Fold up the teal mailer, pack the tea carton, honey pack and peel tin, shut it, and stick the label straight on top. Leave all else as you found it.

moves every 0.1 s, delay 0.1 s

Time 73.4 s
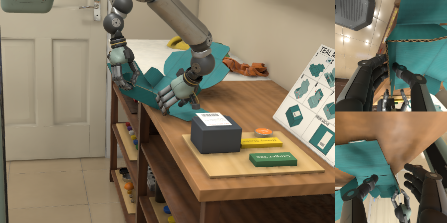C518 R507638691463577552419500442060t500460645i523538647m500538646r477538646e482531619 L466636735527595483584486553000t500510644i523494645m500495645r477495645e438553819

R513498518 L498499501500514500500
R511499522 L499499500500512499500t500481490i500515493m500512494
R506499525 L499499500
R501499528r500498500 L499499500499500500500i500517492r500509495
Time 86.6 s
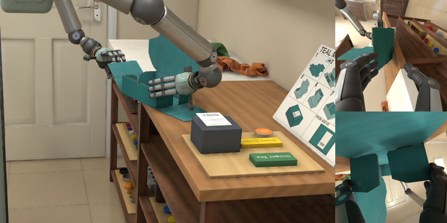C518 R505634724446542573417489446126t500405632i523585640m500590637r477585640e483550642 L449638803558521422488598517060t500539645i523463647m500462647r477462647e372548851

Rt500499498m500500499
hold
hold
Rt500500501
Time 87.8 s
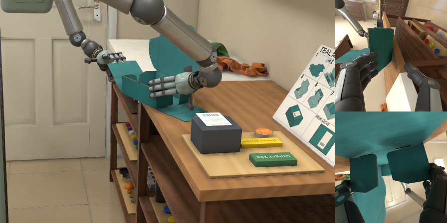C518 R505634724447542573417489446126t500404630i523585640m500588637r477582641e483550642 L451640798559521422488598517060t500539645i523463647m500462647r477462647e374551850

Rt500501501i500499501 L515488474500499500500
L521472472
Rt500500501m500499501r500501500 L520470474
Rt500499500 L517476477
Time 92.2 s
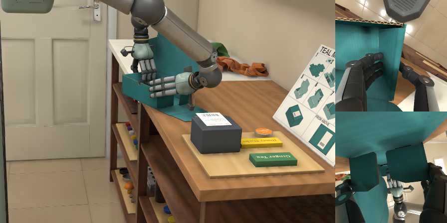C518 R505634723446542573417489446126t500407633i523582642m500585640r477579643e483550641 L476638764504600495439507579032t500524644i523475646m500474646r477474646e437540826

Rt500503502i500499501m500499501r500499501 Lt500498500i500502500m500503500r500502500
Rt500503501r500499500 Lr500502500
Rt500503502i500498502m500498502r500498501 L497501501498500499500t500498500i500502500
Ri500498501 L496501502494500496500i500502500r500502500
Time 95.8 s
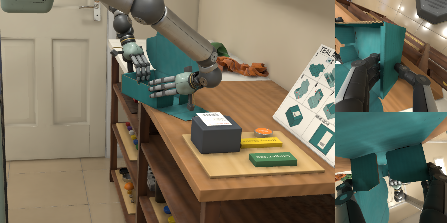C518 R505634724447542573417489446126t500407633i523582642m500585640r477579644e483550641 L474638767534583456449555566016t500515643i523482646m500482647r477482647e402544848

hold
hold
L498498500497500497500
L498498500495500495500
L498499500494500495500
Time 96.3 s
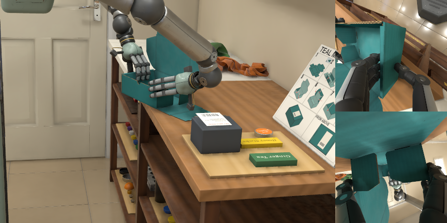C518 R505634724447542573417489446126t500407633i523582642m500585640r477579644e483550641 L474638767536582455450558564016t500515643i523482647m500482647r477482647e401544848

L498499501494500495500
Lt500483493i500515493m500515494r500515493
L499498500498500498500
R499500499
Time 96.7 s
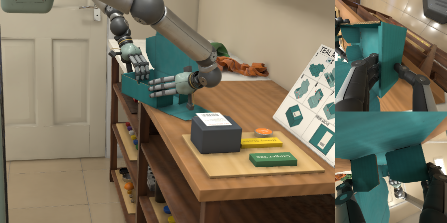C518 R505634724447542573417489446126t500407633i523582642m500585640r477579644e483550641 L474638768539578450452563561016t500514642i523481647m500481647r477481647e397545849

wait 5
L499498499
hold
hold
L500498498505500505500t500488496i500513495m500512495r500513495e516495498
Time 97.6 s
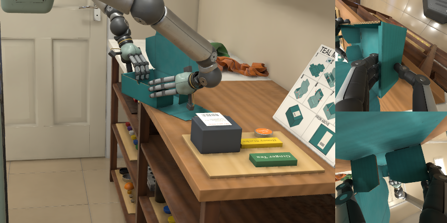C518 R505634724447542573417489446126t500407633i523582642m500585640r477579644e483550641 L473638768539578450452563561016t500514642i523481647m500481647r477481647e397545849

L500497497512500512500t500496499i500504499m500504499r500504499
L502499495518500516500t500500499i500499500m500499500r500499500
L502502495523500519500t500504502i500501500m500501500r500501500
L503503495525500521500t500504502
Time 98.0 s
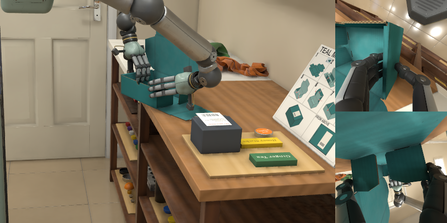C518 R505634724447542573417489446126t500407633i523582642m500585640r477579644e483550641 L474638767524592469443539573018t500516643i523481647m500481647r477481647e410543845

L502504496525500521500t500501501i500503499m500503499r500502499
L500503498517500513500t500488496i500507498m500507498r500506498e550494461
L498501500507500505500t500478489i500512496m500511496r500511496
Lt500475487i500513496m500512496r500512496
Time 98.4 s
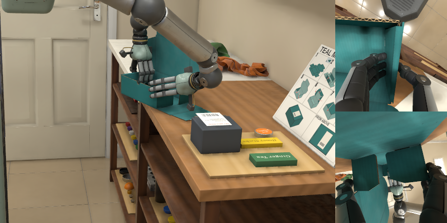C518 R505634723446542573417489445126t500407633i523582642m500585640r477579644e483550641 L475639766503600497439504579018t500518644i523482646m500483646r477483646e436540827

L497500502t500475487m500513495r500512496
Lt500476488i500513495m500513496
hold
Lm500512496
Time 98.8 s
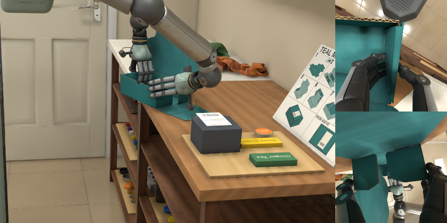C518 R504634724446542573417489446126t500407633i523582642m500584640r477579644e483550641 L474639767502600497439504579016t500517644i523483646m500483646r477484646e437540827

L500500500500500500500
L498500501496500496500
L497499502491500492500
L496499503489500491500
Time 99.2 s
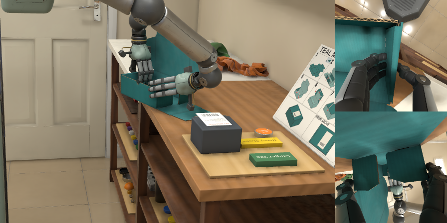C518 R505634724446542573417489446126t500407633i523582642m500584640r477579644e483550641 L474639767506599492439510579016t500516644i523483646m500483646r477484646e435540829

L497498503488500490500
L497498502488500490500
L497498502489500490500
L498498501489500490500t500483491i500512496m500512496r500511496
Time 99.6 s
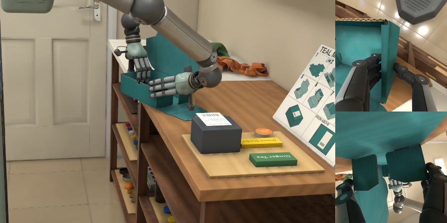C518 R505634724447542573417489446126t500407633i523582642m500584640r477579644e483550641 L473639768519595475442532575009t500511641i523484646m500485646r477485646e420542840

L498498502489500490500t500483492i500513496m500513496r500512496
L498498501493500494500
hold
L500499499499500499500t500485493i500512495m500512495r500511496
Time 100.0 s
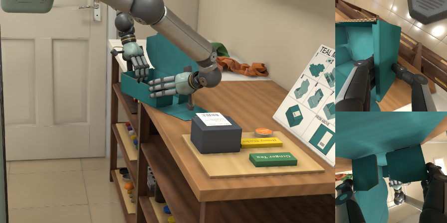C518 R505634724447542573417489446126t500407633i523582642m500584640r477579644e483550641 L473639769528589464445546570004t500509640i523487646m500487646r477487645e407543846

hold
hold
hold
L500499498504500504500t500489495i500509497m500509497r500509497
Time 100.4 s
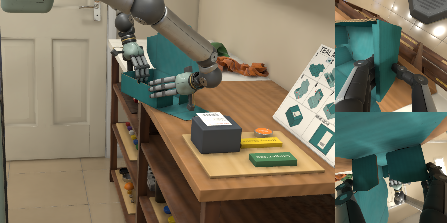C518 R505634724447542573417489446126t500407633i523582642m500585640r477579644e483550641 L473639768529588463446547570004t500509641i523487646m500487646r477487646e406543846

L500499497510500509500t500496498i500503499m500503499r500503499
L502499496514500512500t500501500i500499500m500499500r500499500
L502500496516500513500t500499500i500500499m500500499r500499500e553493473
L502500496517500514500t500499500i500499500m500499500
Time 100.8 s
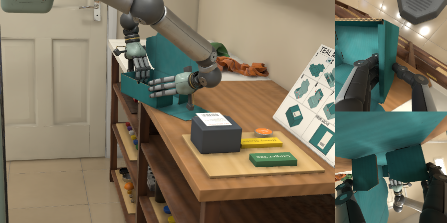C518 R505634724447542573417489446126t500407633i523582642m500585640r477579644e483550641 L473639768515597481440524576007t500511642i523486646m500486646r477486646e423542838

Rm500499500 L501500497517500514500t500503502i500501500m500501500r500501500
Rt500501500m500499500 L500500498511500509500t500494498i500507498m500507498r500506498
Rt500499500m500501500 Lt500484493i500512496m500512496r500511496
Rt500499499i500501499r500501499 L498499501501500501500t500480489i500512495m500512495r500512495
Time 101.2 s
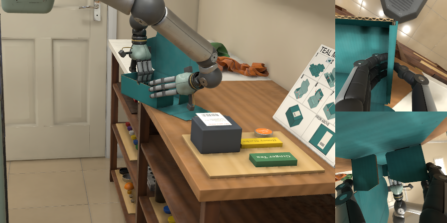C518 R505634723447542573417489446126t500407633i523582642m500584640r477579644e483550641 L474640767502600496439504579006t500512643i523488646m500488646r477488645e435540828

Rt500498499i500502499m500502499r500502499 Lt500480490i500511496m500511496r500511496
Rt500498499 Li500512496
Rt500496496i500504497m500504497r500504497 Lm500512496
Rt500496496i500509493m500507495r500508494
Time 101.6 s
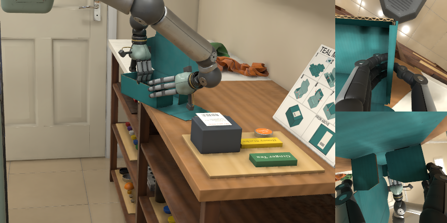C518 R505634724446542573417489446126t500404632i523583641m500586639r477581643e483550641 L474640768502600497439504579004t500511642i523489646m500489646r477489645e436540828

Rt500497497i500510493r500511492
Rt500499499i500507495r500510493
Rt500501501
Rt500502502
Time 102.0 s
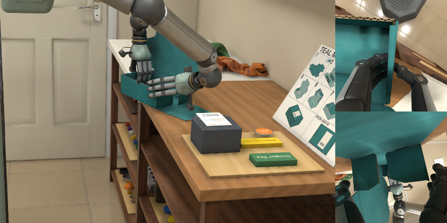C518 R505634724446542573417489445126t500402629i523592635m500593635r477591635e483550641 L474640768502600497439504579004t500511643i523489646m500489646r477490645e436540828

Rt500503502
Rt500503502
R500498497t500503502i500498501m500499500r500498501
R504492484500502500500t500505505i500495504m500496503r500495504 L501500501500502500500
R506486469500505501500t500508506i500492506m500492505r500492506 L503499502501505500500
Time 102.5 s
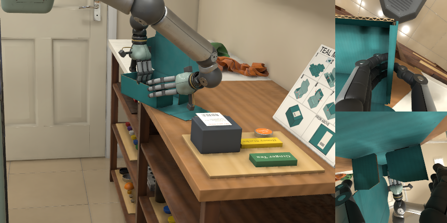C518 R505634723447542573417489446126t500405632i523592635m500592635r477592635e483550641 L474640768502600497439504579004t500511643i523489646m500489646r477490645e436540828

R492480465501510505500t500511508i500490507m500490507r500490507 L504499502501507500500
R472476468502514510500t500512508i500488507m500489507r500488507 L506499501500508500500
R458474473503516513500t500512507i500488507m500489507r500488507 L508498502500510500500
R453474480503517513500t500511506i500488505m500489505r500488505 L510499503500512500500
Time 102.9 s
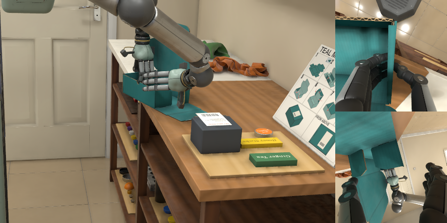C518 R499625709456536582410481460126t500416640i523581643m500582642r477581643e477548618 L477640769501600497448504585004t500511643i523489646m500490646r477490645e437540827

R449479496504519513500t500510504i500490503m500489504r500489503 L513499504500515500500
R447483513505522513500t500508503i500490501m500490502r500490501 L515500505500517500500
R451486528506523513500t500506501i500490500m500490501r500490500e463514474 L516500504500517499500
R457489538507523513500t500505500i500490500m500490500r500490500 L517499503500518499500
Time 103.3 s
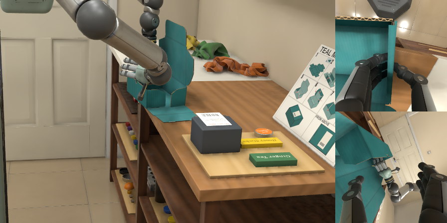C518 R477616711478524594407465487124t500427645i523567647m500568647r477567647e454552592 L483640770500600496469504595004t500511643i523489646m500490646r477490645e439538825

R465491544508522512500t500506500i500495500m500496500r500495500 L518499502501518500500
R471493548509521512500t500508500i500496500m500496500r500496500 L517500500501517500500
R481495548509519512500t500510500m500496500 L515499499500515500500
R487498549509517511500t500505502i500496501r500495501 L513499499500513499500
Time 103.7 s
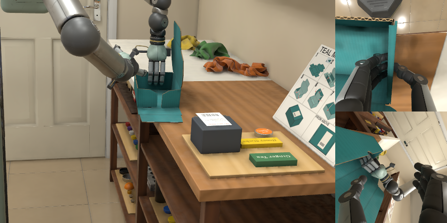C518 R465612730505511599415449510109t500434645i523559647m500561647r477559647e444564592 L491640770499600497495503600004t500511643i523489646m500490646r477490645e444537820

R493501551506514506500t500499500i500499500m500500499r500499500 L510499498500511499500
R497505552502511502500t500500499m500499500e496539544 L508499498500509500500
R501506550500508500500t500502499r500500499 L506499498500507500500
R503506548500505499500t500512501i500495501m500493501r500495501 L504499499500506499500
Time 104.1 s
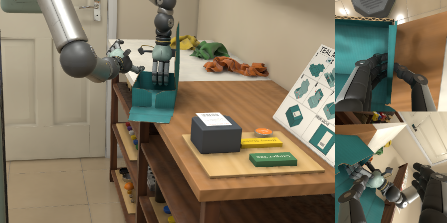C518 R465613752524505597422441522104t500437645i523558647m500559646r477557647e440582607 L496640769499600496510504599004t500511643i523489646m500490646r477490645e447535816

R504507546500503500500t500502500i500501500m500499500r500501500 L502499500
R504506541t500501500i500501500m500501500 L500499500501501500500
R501504524
R499501507
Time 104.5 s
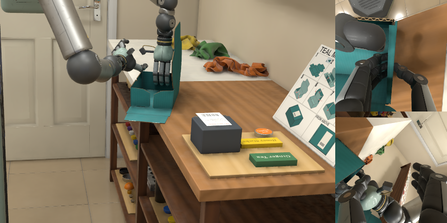C518 R468616770527505596423441525098t500441646i523557647m500557647r477557647e441592626 L497640769499600497514504599004t500511643i523489646m500490646r477490645e448535815

hold
hold
hold
Li500512495m500511495r500509497
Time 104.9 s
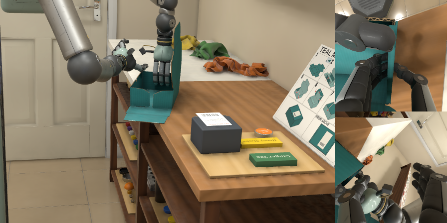C518 R468616771527505596423441525099t500441645i523558647m500558647r477558647e441593628 L497640769499600497514503599004t500511643i523489646m500490646r477490645e448535815

L499500500
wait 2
R499499500
hold
Lt500483491i500511495m500510496r500508497
R499501499500499500500 Lt500488494i500508496m500507497r500505498
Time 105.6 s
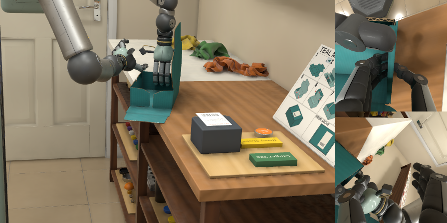C518 R468616771527505596423441525099t500441645i523558647m500558647r477558647e441593628 L497640769499600497514504599004t500511643i523489646m500490646r477490646e448535815

R499503498 Lt500491496i500506497m500505498r500503499
R499505498 Lt500494497i500505498m500504498r500502499
R499507499 Lt500495498i500504498m500503498r500501499
R499509500 Lt500496499i500503499m500503499
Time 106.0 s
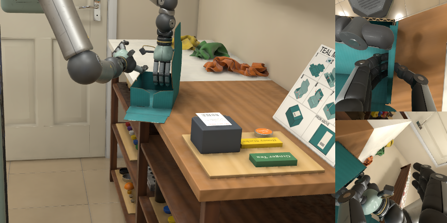C518 R468618770526505596423441524099t500441645i523558647m500558647r477558647e441593628 L497640769499600497514503599005t500512643i523489646m500489646r477489646e448535815

R499510500 Lt500497499m500502499r500501500
R499509500 Li500502499r500500501
R498512500499499500500t500498499 Lt500497499m500501500
R497515500499499501500t500495499
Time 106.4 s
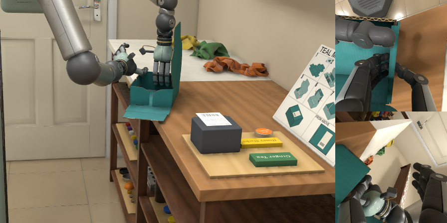C518 R469621770527504596421443524094t500446646i523558647m500558647r477558647e441593629 L497640769499600497514503599007t500513643i523489646m500489646r477488647e448535815

R496517500 Lm500502500
R495516500t500490499 Li500502500r500501499
Rt500487498
Rt500485498 Lr500502499
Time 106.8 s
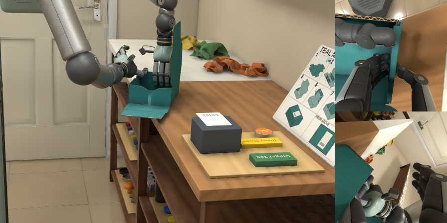C518 R469622770527502596420445524091t500449646i523558647m500558647r477558647e440594630 L496640769499600497514503599007t500513644i523489646m500489646r477488647e448535814

Rt500484497
Rt500482497
Rt500480497
R495514500t500479496 Lr500501500
R496516500t500478496
R496519500t500477495
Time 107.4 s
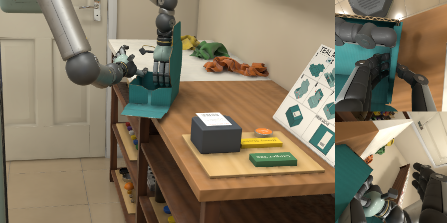C518 R469621770527502596420445524093t500447646i523558647m500558647r477558647e440594630 L496640769499600497514503599007t500513644i523489646m500489646r477489646e448535814

Rt500476495
Rt500474494 Li500501500
Rt500473494
Rt500472493
